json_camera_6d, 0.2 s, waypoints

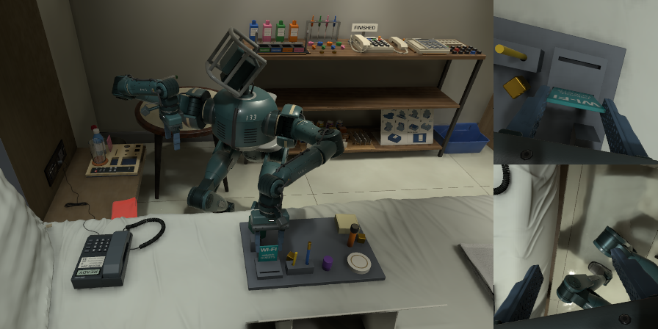R -276 -88 1356, -4 82 58, -50 -52 69, 79. L 69 258 1139, -1 94 34, -99 3 -12, 59. Base. Camera 1547, 4 -81 -59
{"right": {"position": [-0.276, -0.088, 1.356], "rotation": [-0.864, 0.261, -0.430, -0.502, -0.516, 0.695], "gripper": 0.079}, "left": {"position": [0.069, 0.258, 1.139], "rotation": [0.120, 0.343, -0.932, -0.993, 0.032, -0.117], "gripper": 0.059}, "base": [0.000, 0.000, 0.000]}

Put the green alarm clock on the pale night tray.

{"right": {"position": [-0.276, -0.088, 1.356], "rotation": [-0.864, 0.262, -0.430, -0.502, -0.515, 0.695], "gripper": 0.079}, "left": {"position": [0.069, 0.256, 1.138], "rotation": [0.120, 0.343, -0.932, -0.993, 0.032, -0.116], "gripper": 0.057}, "base": [0.000, 0.000, 0.000]}
